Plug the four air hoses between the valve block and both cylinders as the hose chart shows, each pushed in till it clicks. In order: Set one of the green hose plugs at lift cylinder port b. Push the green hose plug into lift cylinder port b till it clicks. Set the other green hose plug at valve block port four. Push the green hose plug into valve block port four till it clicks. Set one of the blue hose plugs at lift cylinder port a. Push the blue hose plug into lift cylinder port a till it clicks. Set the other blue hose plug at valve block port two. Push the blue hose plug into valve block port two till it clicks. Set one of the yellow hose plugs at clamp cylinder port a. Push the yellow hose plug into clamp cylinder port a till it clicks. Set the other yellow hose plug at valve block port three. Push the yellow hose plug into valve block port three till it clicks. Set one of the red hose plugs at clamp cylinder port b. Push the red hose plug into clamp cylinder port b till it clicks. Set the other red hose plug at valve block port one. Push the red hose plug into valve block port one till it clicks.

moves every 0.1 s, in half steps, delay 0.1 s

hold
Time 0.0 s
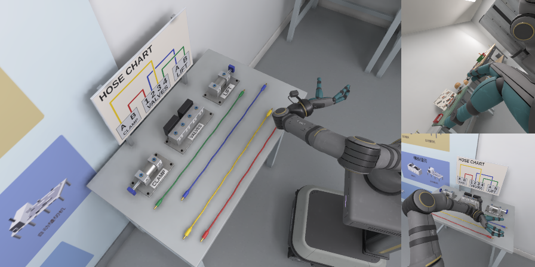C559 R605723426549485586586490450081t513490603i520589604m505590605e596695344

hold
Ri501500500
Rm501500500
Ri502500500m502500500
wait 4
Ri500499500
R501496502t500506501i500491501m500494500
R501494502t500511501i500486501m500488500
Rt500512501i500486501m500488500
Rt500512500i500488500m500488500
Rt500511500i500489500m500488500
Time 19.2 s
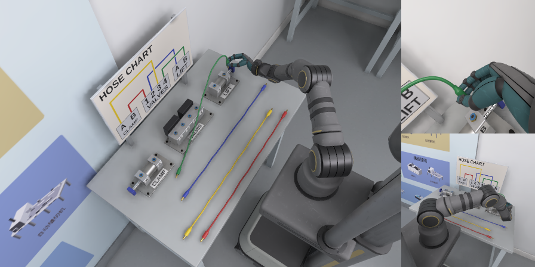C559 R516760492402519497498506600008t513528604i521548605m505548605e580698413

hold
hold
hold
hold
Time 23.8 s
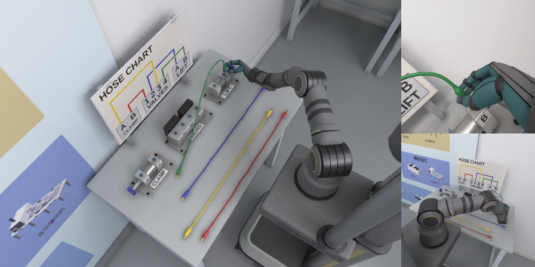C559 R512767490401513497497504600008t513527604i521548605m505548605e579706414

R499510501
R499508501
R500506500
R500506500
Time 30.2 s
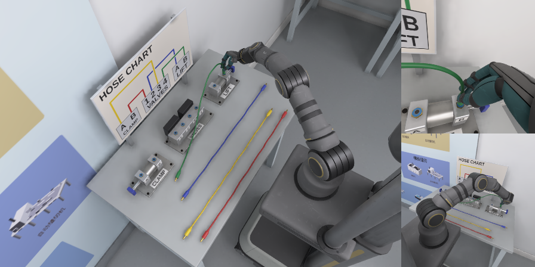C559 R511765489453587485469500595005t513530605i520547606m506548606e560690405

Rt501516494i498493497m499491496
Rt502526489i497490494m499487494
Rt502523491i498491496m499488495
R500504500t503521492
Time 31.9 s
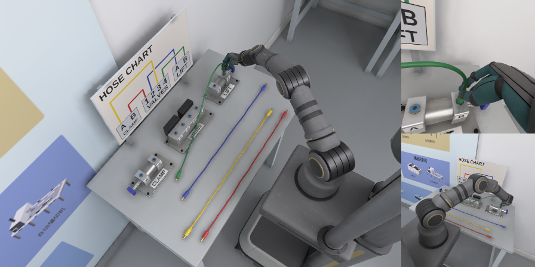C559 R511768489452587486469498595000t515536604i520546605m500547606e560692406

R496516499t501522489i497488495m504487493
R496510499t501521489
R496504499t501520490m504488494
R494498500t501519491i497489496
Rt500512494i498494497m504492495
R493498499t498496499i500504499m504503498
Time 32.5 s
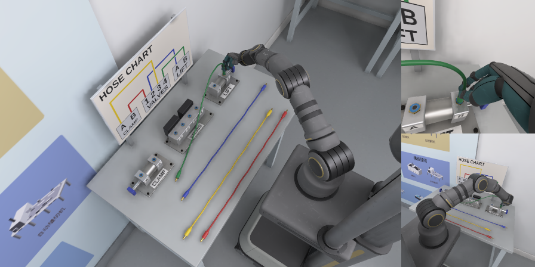C559 R512768489453587485469499595000t515536604i521546605m501548606e560691405

Rt498486501i500512500m502509499
Rt498484501i500513500m501510499
Rt499485501i499511500m501509500
Rt500494500i499504500m501504500
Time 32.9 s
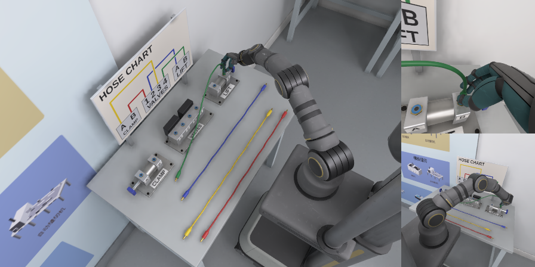C559 R511768489453587485469500595017t513525604i521555605m504555605e560691405

hold
Rt500501500
Ri500499500m500499500
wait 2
R526490495504498501500
R550480488508496506500
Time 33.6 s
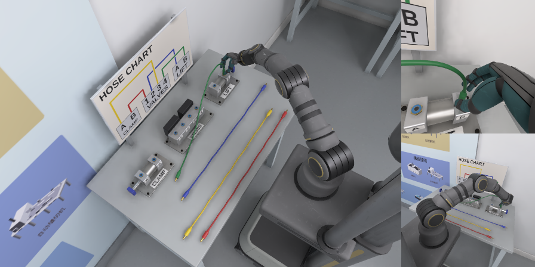C559 R511768489453587485469500595026t513520604i520559605m505559605e560690405

R561474462518492513500
R550474434527486519500
R529480404534482520500
R511484388538482522500
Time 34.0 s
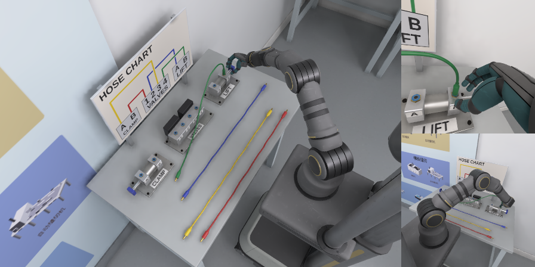C559 R519764483447584491465488593026t513520604i520559605m505559605e571680403

R498486378539480523500
R491488377541482524500
R486490374541480524500
R476492370539480520500
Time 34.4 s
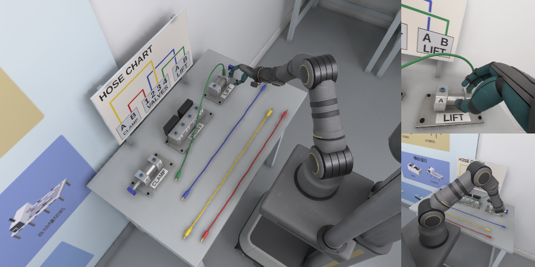C559 R519762466438578501459466585026t513520604i520559605m505559605e575673399

R460496368537478515500
R442498369532478507500
R426502373528480497500
R415504379526482492500
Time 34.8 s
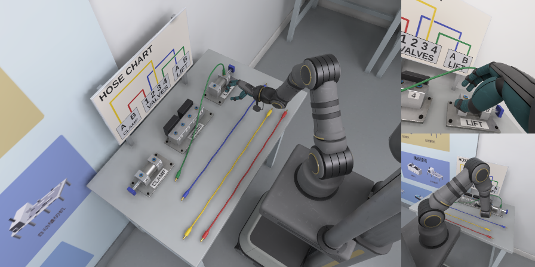C559 R513760443430571510454444569026t513520604i520559605m505559605e572670396

R408506383521482487500
R405508386520484483500
R404508387519484482500
R404510387517484480500
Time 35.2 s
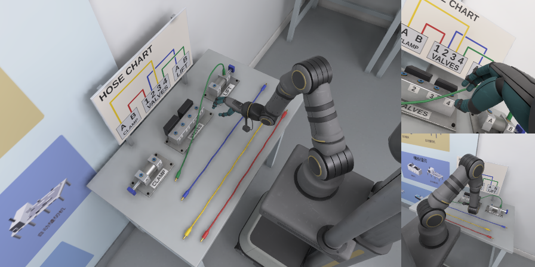C559 R500761426433573513445440558026t513520604i520559605m505559605e566669392

R404512387513482476500
R403516390509482472500
R408520394500482466500
R413524400495484460500
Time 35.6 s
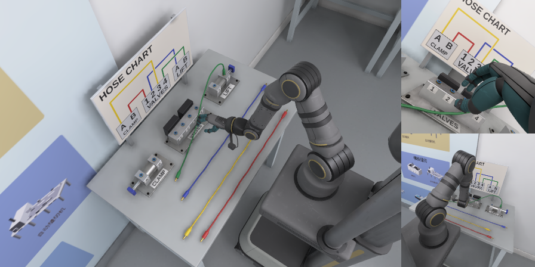C559 R485763408442580514433443547026t513520604i520559605m505559605e557668385

R423526407488486456500
R430528414485486453500
R434528419482486453500
R436528423481486455500
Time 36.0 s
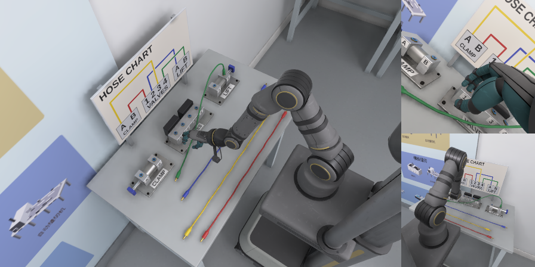C559 R472768392461592506418462542026t513520604i520559605m505559605e550667377

R440528427482488459500
R445524436485490462500
R455520446489492469500
R464514457490492476500
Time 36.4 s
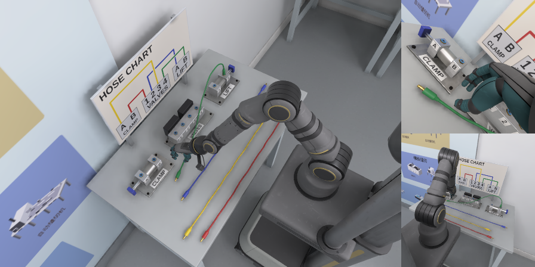C559 R463774380485599495409488539026t513520604i520559605m505559605e543668369

R478508471493494484500
hold
hold
hold
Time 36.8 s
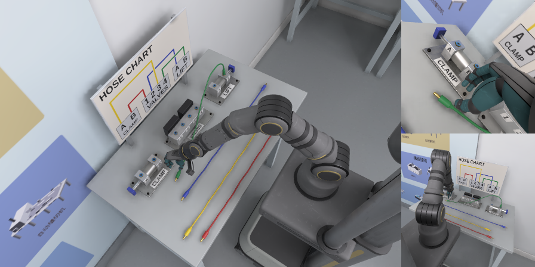C559 R459776374496599491407500536026t513520604i520559605m505559605e538671361

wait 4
R501498504
hold
hold
hold
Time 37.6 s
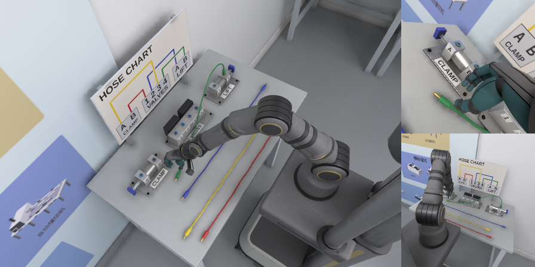C559 R459776374497599491407500536026t513520604i520559605m505559605e538671362

hold
R501512496
R503524492
R504540487
R504548487
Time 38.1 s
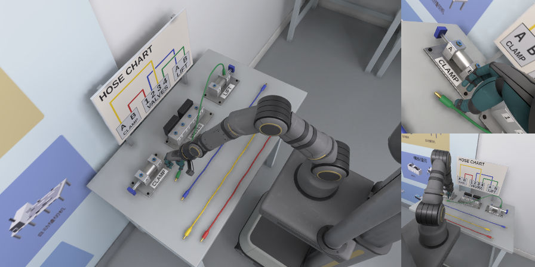C559 R459778373497599491407500536026t513520604i520559605m505559605e536672362

R504550490
R504546493
R501538496499500501500
R501530499
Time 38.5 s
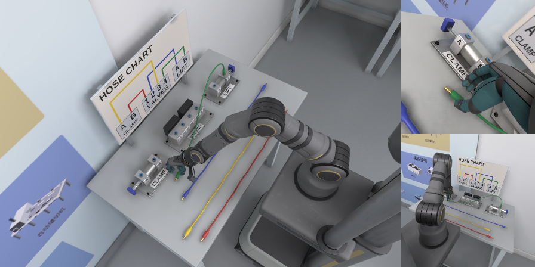C559 R460785372497599491407500536026t513520604i520559605m505559605e534676364

R500520500
hold
R503506500
Rt500502500i500498500m500499501
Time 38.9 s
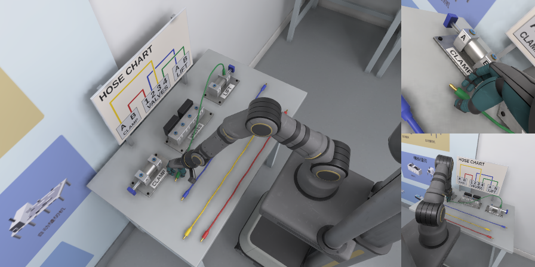C559 R460788371496599490407500536026t513520604i520559605m505558604e533678365

Rt500504500i500496500m500497501
hold
Rt500504500i500496500m500496500
Rt500504500i500496500m500496500
Ri500496500
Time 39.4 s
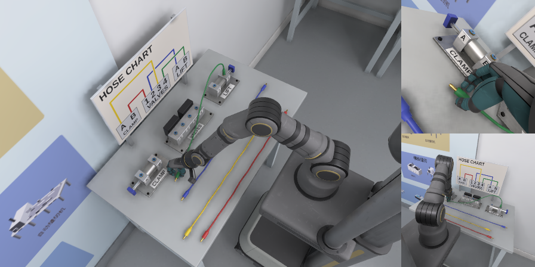C559 R460788371495599490407499536019t513523604i520555605m505556605e533678365

Rt500504500i500496500m500497501
Rt500504500i500496500m500497501
Rt500505500i500496500m500497501
Rt500499500i500501500m500496501
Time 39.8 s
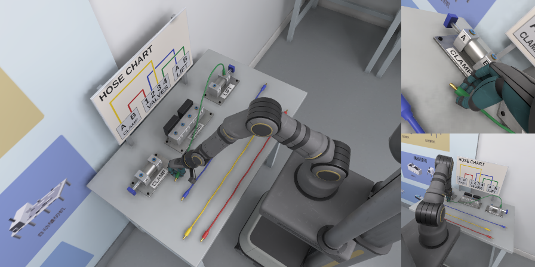C559 R460788371496599490407499536013t513526605i520550605m505552605e533678365

Rt500499500i500501500m500496501
Rt500505499i499497499m500499500
Rt501515496i499492498m500497498
Rt502523492i498489497m500494497
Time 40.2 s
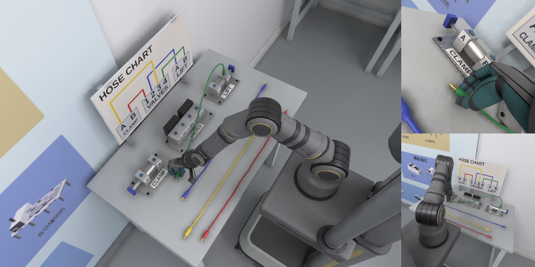C559 R459788371495599490407499536012t513525605i520550605m505549605e533678365

Rt502524491i498489496m499492496
Ri498489496m499491496
Ri498488495
Rt503522491
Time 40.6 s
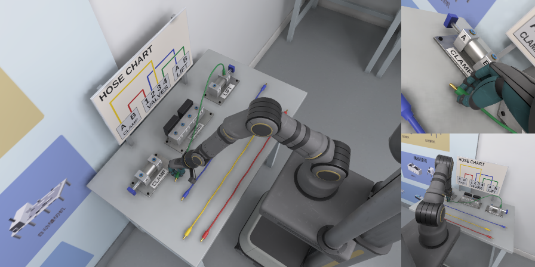C559 R460788371496599490407500536008t512528605i520549606m505550604e533678365

hold
hold
R501490501510498502500
R501474501520494503500
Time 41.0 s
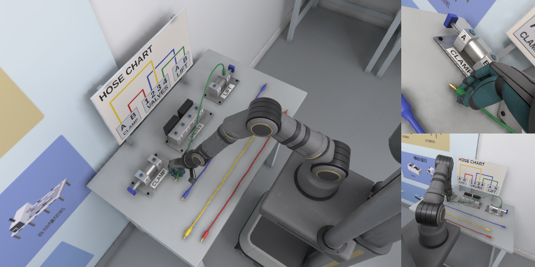C559 R460788371496599490407500536008t512528605i521549605m505550604e533678365

R501454504530490505500
R503442506537488506500
R501442510542486503500
R501446513547484502500e513476425
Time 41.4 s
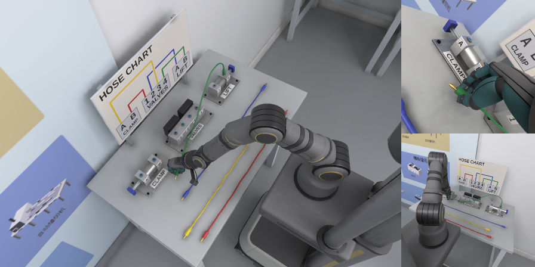C559 R460782372493600506405492530008t512528605i521549605m505550605e534674358

R500452517548484500500e512486429
R498458521548484498500e509494435
R501464524548484498500e506500435
R501466524550482496500e505504439
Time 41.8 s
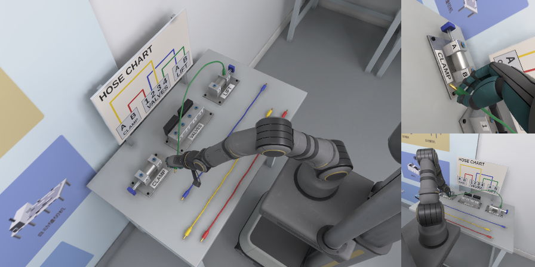C559 R460774376491595531403485518008t512528605i521549605m505550605e536671346

R501468524550482496500
R500468525550482496500
R503468528547484496500
R504468530547482496500
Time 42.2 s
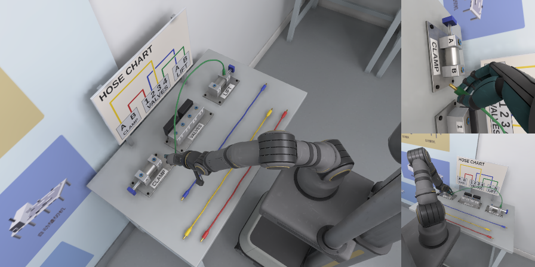C559 R460768380488583555401484503008t512528605i521549605m505550605e537672337

R507470535547480496500
R512472541545476495500
R519474551544474493500
R523476558541470493500
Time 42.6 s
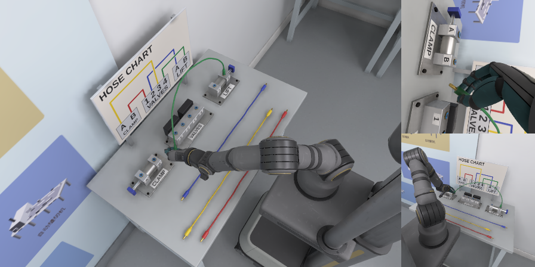C559 R461762388481564574402488485008t512528605i521549605m505550605e538672334

R526476564540468492500
R530478568538468490500t504522491i497488495
R535478575537466492500
R539480585537466492500
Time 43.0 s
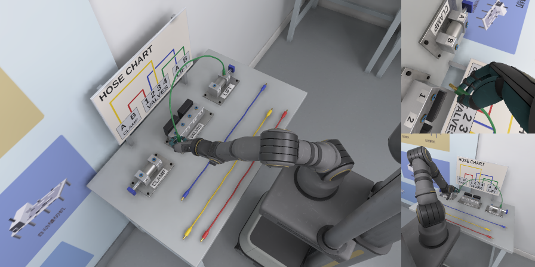C559 R464758397471550582405497468008t512528605i521548605m505550605e538671338

R544484602534468495500
R550490616531472497500
R552500631525480503500
R551512632520486506500
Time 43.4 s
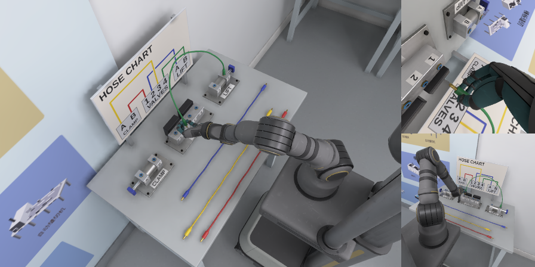C559 R471756413458535584412507453008t513528605i521548605m505550605e536671347

R545520626515490510500
R538524614513494513500
R529524595511496511500
R522522577508498511500
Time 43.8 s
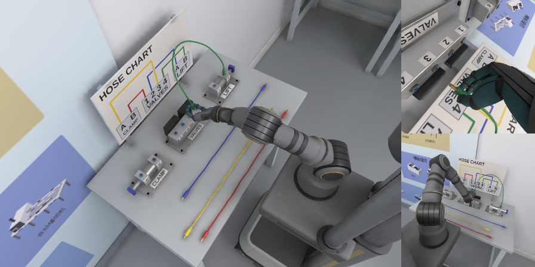C559 R477758434451525584414506449008t513528605i521548605m505550605e531679360

R514516548
R508508526
hold
hold
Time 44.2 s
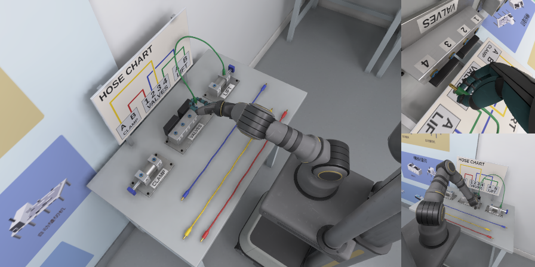C559 R479761441450520584415504448008t513528605i521548605m505550605e528686367

hold
Rt505522491i496487495
hold
hold
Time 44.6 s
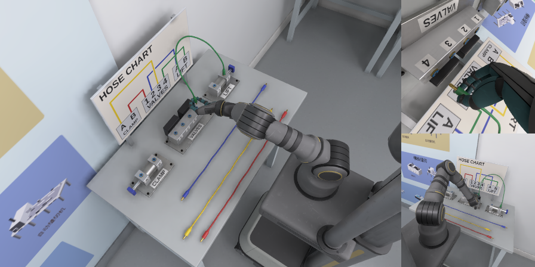C559 R479761442450520584415504448008t513528605i520549606m505550605e528686367

hold
hold
hold
hold
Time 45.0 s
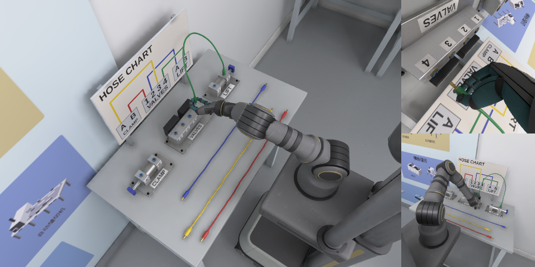C559 R479761442450520584415504448008t514528605i519550606m505549604e528686367

hold
Rt502521491i499486494m500493497
hold
hold
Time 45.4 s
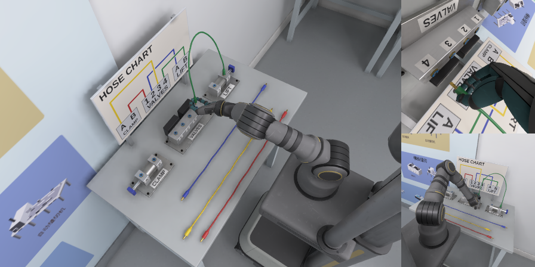C559 R479761441450520584415504448008t514528605i519549606m505549604e528686367

hold
hold
hold
hold
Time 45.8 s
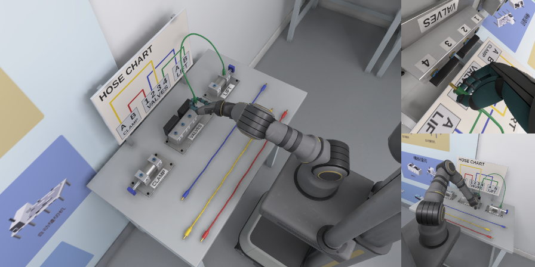C559 R479761441450520584415504448008t513528604i520549605m506549605e528686367

hold
hold
hold
hold
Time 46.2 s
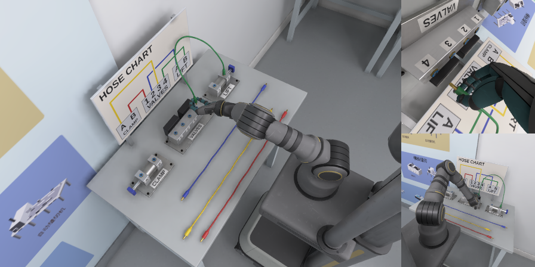C559 R479761441450520584415504448008t513528604i520549605m506549605e528686367

hold
hold
hold
hold
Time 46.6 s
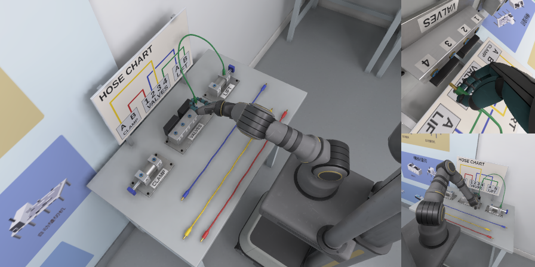C559 R479761441450520584415504448008t513528604i520549605m506549605e528686367

hold
hold
R500510503504500504500
R500520503507500510500
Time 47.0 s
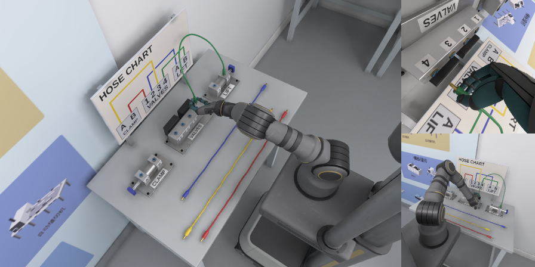C559 R479761442450520584415504448008t513528604i520549605m506549605e528686367

R501528501508500514500
R501530501508500514500
R504528501507500513500
R504524501
